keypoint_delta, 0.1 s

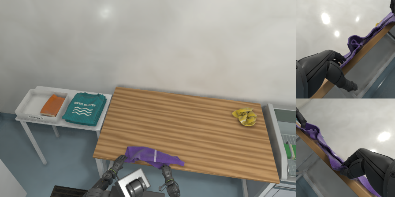R 157 1642 880, -18 67 72, -16 -74 65, 0, tips 12 31 105, 18 44 106, 3 41 106, -11 38 102, -23 40 92. L -127 1666 931, 31 74 60, -35 67 -65, 70, tips 13 2 104, 17 -81 105, 3 -81 105, -11 -80 102, -24 -81 89. Base. Camera 1651, 2 72 69, 100 -3 0

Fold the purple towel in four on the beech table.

R500500501t504534482i498479490m502489494r500501500l500501500 L498504489504494508500498500t500500500i500502500m501503500r500500500l500500500 B500500500
